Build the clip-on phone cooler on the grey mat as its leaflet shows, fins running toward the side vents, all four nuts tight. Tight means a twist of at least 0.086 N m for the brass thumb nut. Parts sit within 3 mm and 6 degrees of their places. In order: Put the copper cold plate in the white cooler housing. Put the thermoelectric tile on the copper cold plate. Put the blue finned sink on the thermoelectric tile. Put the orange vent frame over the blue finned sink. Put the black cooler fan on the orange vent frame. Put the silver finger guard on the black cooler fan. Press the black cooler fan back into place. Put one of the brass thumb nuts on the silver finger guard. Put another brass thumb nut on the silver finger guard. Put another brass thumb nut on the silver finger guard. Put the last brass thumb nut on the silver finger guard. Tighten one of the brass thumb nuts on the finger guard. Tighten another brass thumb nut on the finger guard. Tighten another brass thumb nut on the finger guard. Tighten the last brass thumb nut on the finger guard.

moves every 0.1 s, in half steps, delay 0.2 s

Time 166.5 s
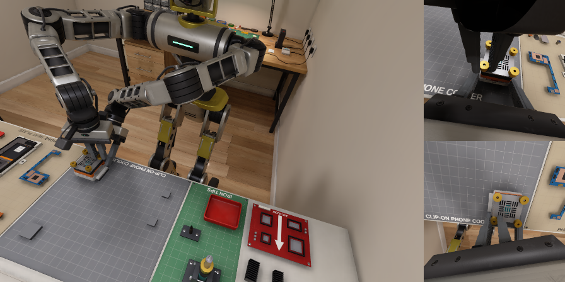C544 R430629353500600500400500504014e390558410 L424639355478561424404500528066e492568368

R499500498498614501500e501486502
R499500498500614500500
R499500498500614500500
R499500498500614500500
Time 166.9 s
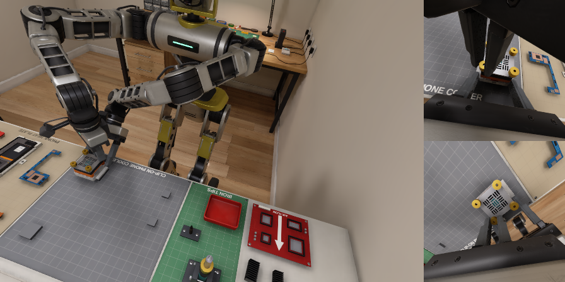C544 R431629353500600500429500570014e390557410 L424639355478561424404500528066e492569368

R499502498500614500500
R499500498500614500500
R497500500500606500500
R498500501500566500500
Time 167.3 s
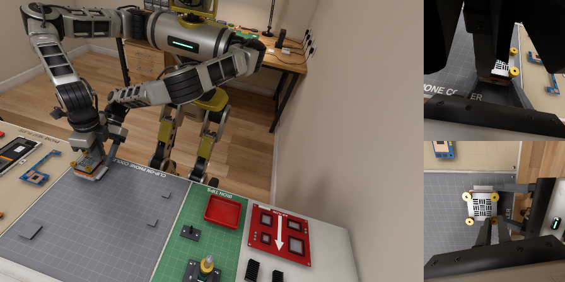C544 R430629353500600500515500599014e390556410 L424639355478561424404500528066e492569368

R498500501500524500500
hold
hold
R500500500500494500511
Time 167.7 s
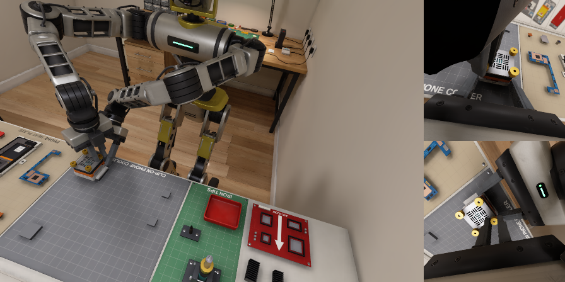C544 R430629353500600500561500579014e390555410 L424639355478561424404500528066e492569368

R500500500500482500500
R500500500500446500500e502498499
R500502500500410500500
R500500500500390500500
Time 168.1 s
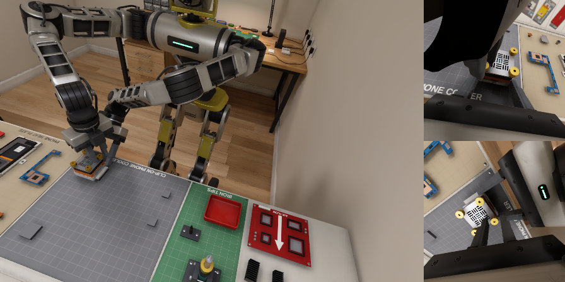C544 R430629353500600500556500583025e390555410 L424639355478561424404500528066e492569368

R500500500500386500500
R500500500500386500500
R500500500500386500500
R500500500500386500500
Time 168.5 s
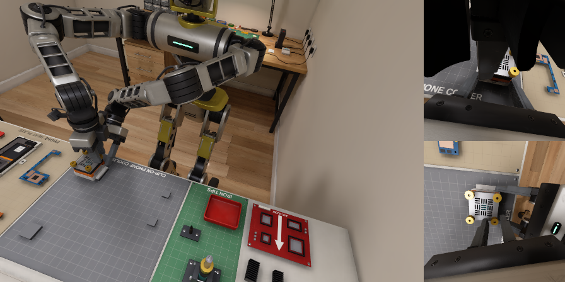C544 R430629353500600500486500599025e390556410 L424639355478561424404500528066e492568368

R500500500500386500500
R500500500500388500500e498502501
R500500500500388500500
R502500499499386498500
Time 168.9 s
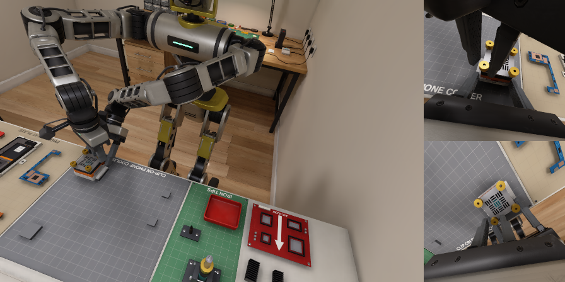C544 R430629353500600500423500564025e390558410 L424639355478561424404500528066e492568368

R500500500500386500500
R500500500500386500500
R500500500500386500500e500500500
R500500500500386500500
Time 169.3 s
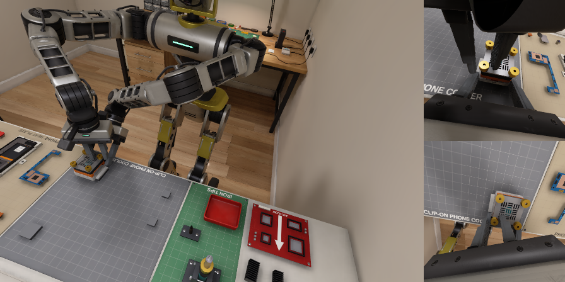C544 R430629353500600500403500476025e389559410 L424639355478561424404500528066e492568368

R500500500500386500500
R500502500500386500500
R500500500500386500500
R500500500500386500500
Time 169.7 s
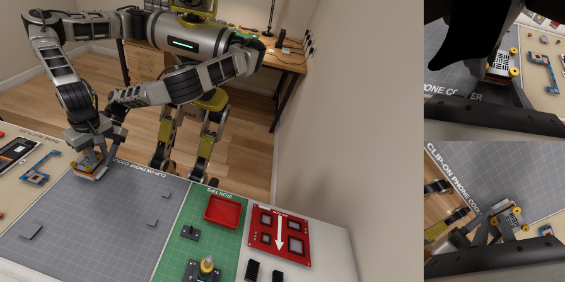C544 R430629353500600500453500412025e389560410 L424639355478561424404500528066e492568368

R500500500500386500500
R500500500500386500500e502496499
R500500500500388500500
R500500500500388500500
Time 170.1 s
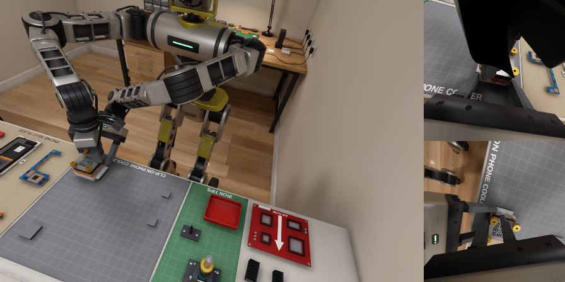C544 R430629353500600500534500406025e389562411 L424639355478561424404500528066e492568368

R500500500500386500500
R500500500501386502500
R500500500501394502483
R502500499500438500500
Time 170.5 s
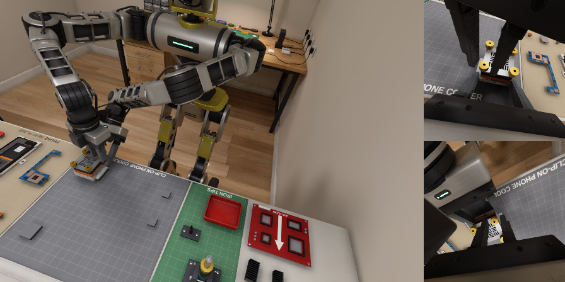C544 R430629353500600499588500452025e389562411 L424639355478561424404500528066e492569368

R500500500500492500500
R500500500500550500500
R500500500500590500500
R500500500500608500494e503490497
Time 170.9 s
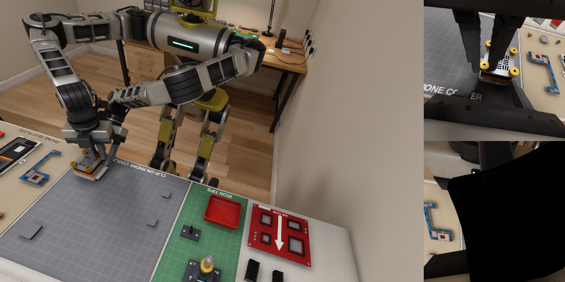C544 R430629353500600500600500507014e389562410 L424639355478561424404500528066e492569368

R500500500500612500500
R500500500500614500500
R500500500500614500500
R500500500500612500500
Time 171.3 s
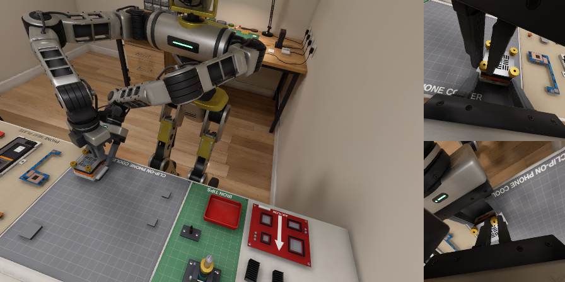C544 R430629353500600500579500439014e389561410 L424639355478561424404500528066e492568368

R500500500500612500500
R500500500500612500500
R502500499500612500500
R502500499500612500500e503492497
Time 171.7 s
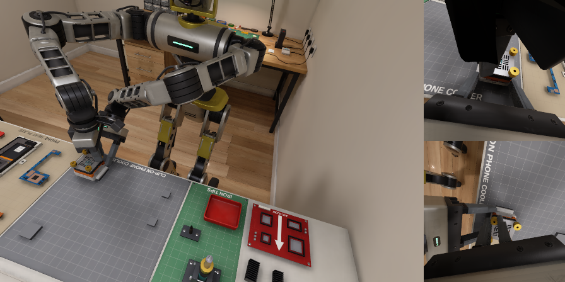C544 R430629353500600500508500400014e389561410 L424639355478561424404500528066e492568368

R502500499500612500500
R500500500500612500500
R500500500498612501500
R500500500500614500500
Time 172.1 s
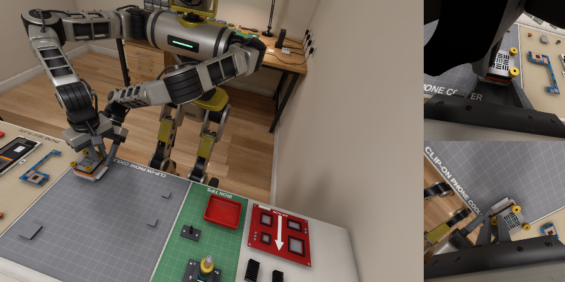C544 R430629353500600500432500426014e389560410 L424639355478561424404500528066e492568368

R500500500500614500500e501488502
R500500500500612500500
R500500500500612500500
R500500500500614500500
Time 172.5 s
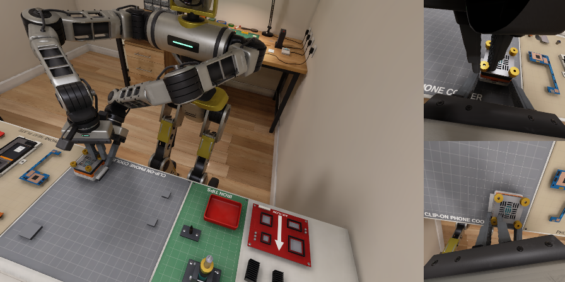C544 R430629353500600500400500500013e389559410 L424639355478561424404500528066e492568368

R500500500500614500500
R500500500500614500500
R500500500500606500500
R500500500500568500500
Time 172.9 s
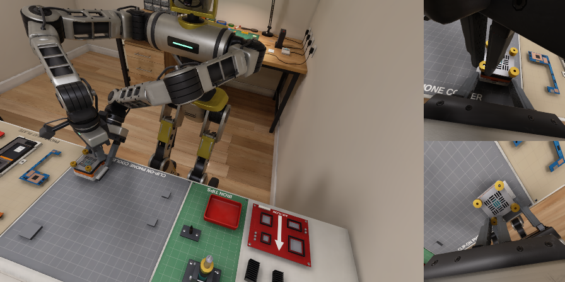C544 R430629353500600500425500566014e390558410 L424639355478561424404500528066e492569368

R499500498500528500500
hold
hold
R500500500500544500500
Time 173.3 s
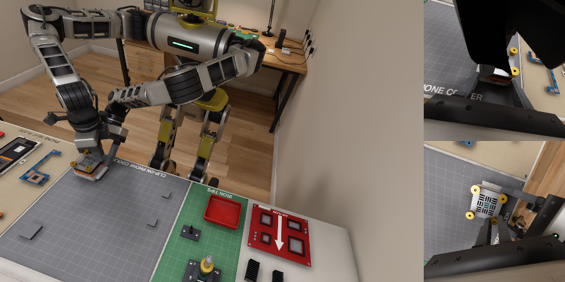C544 R430629353500600500476500597014e390557410 L424639355478561424404500528066e492569368

R500500500500588500500e503486500
R500500500500606500500
R500500500500598500500
R500500500500564500500
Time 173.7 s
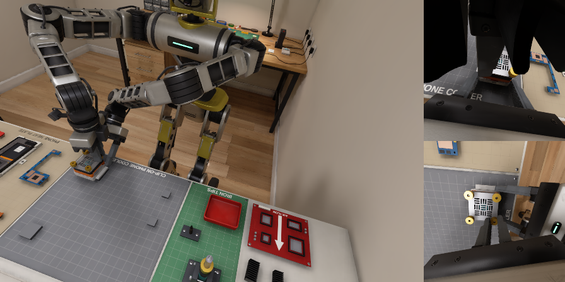C544 R430629353500600500507500600014e390556410 L424639355478561424404500528066e492569368

hold
hold
R500500500500502500500
hold
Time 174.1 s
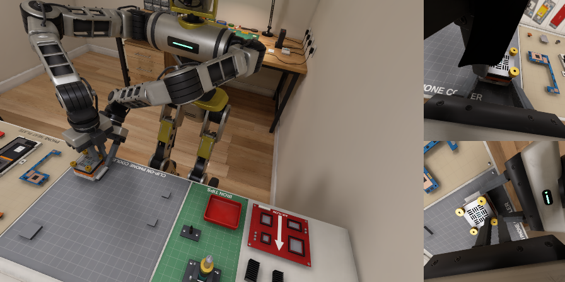C544 R430629353500600500551500586014e391555410 L424639355478561424404500528066e492569368

hold
R500500500500500500511
hold
hold
hold
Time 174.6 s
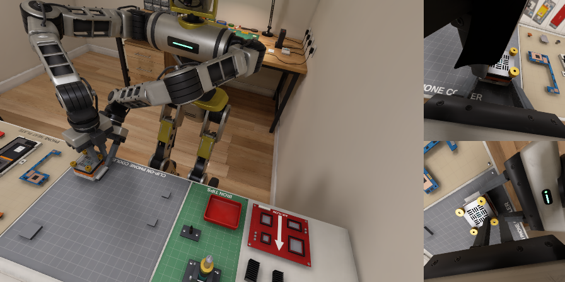C544 R430629353500600500552500585025e391555410 L424639355478561424404500528066e492569368

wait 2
R500496500500452500500
R500490500500404500500
R500488500500386500500
R499488498500384500500
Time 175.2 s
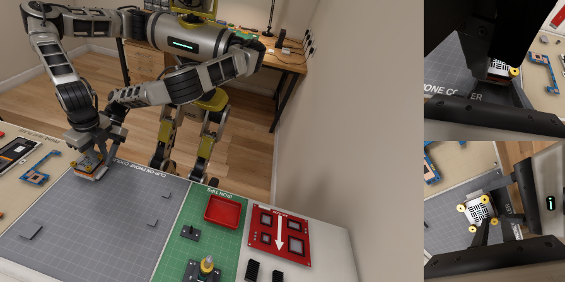C544 R430629353500600500531500595025e390555410 L424639355478561424404500528066e492569368

R499488498500384500500
R499488496500384500500
R499488493500382500500e502498499
R498490491500382500500e503498497
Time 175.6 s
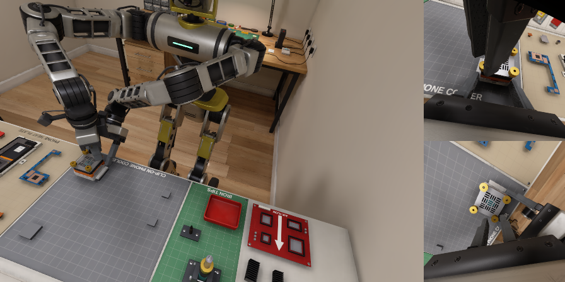C544 R430626353500600500458500591025e390556410 L424639355478561424404500528066e492569368

R497494487500384500500e505500496
R495498483500384500500
R494498478500382500500
R494500478500382500500
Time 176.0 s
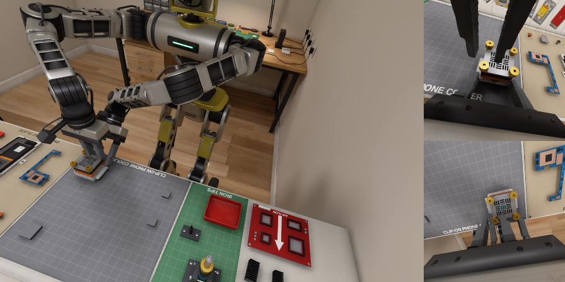C544 R429624350500600500402500517025e390556410 L424639355478561424404500528066e492569368

R493500477500384500500
R492500478498384501500
R494502481500382500500
R495504483500382500500
